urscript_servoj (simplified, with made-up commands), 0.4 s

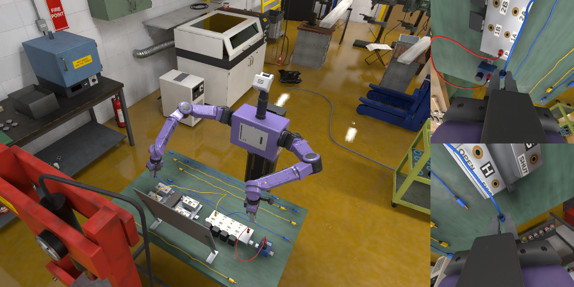R joints 117 45 41 71 -51 -77 -37, 620 -427 957, 14 -15 -98, 95 -24 17, 15. L joints 116 40 59 87 -49 -96 -7, 574 257 1004, 6 14 -99, -97 -21 -9, 15. Torso joints 766. Base. Camera 1423 556 2244, -64 -42 -64, -56 83 2
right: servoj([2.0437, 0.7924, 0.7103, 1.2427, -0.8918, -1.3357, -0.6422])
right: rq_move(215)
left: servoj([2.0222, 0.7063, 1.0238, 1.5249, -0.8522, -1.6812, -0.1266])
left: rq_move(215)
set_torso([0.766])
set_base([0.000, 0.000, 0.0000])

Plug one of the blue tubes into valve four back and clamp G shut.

right: servoj([2.0274, 0.8541, 0.8214, 1.1469, -0.6881, -1.2873, -0.6909])
right: rq_move(255)
left: servoj([1.9843, 0.6832, 1.1516, 1.4599, -0.7826, -1.5183, -0.1438])
left: rq_move(254)
set_base([0.000, 0.000, 0.0002])
